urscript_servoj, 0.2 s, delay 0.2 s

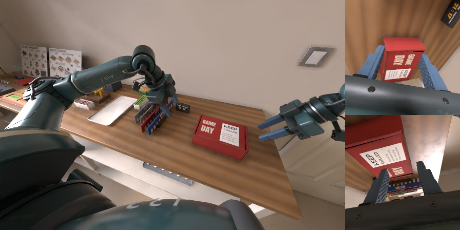R joints 99 47 -95 96 -60 68 -48, 482 -119 180, -2 53 -85, -100 -4 0, 48. L joints 80 63 -63 122 -95 85 -32, 444 212 200, 35 -24 -91, 94 5 35, 60. Torso joints 399. Base. Head 27 40. Camera 105 38 477, 68 35 -64, 45 -89 0
servoj([1.7290, 0.8201, -1.6583, 1.6736, -1.0542, 1.1913, -0.8321]) # right
rq_move(144) # right
servoj([1.3996, 1.0920, -1.1078, 2.1273, -1.6537, 1.4764, -0.5502]) # left
rq_move(117) # left
set_torso([0.399])
set_base([0.000, 0.000, 0.0000])
set_head([0.4683, 0.6988])

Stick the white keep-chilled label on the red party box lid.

servoj([1.8018, 0.9533, -1.6160, 1.7003, -1.0198, 1.3534, -0.8759]) # right
rq_move(116) # right
servoj([1.3982, 1.0918, -1.1081, 2.1256, -1.6545, 1.4761, -0.5518]) # left
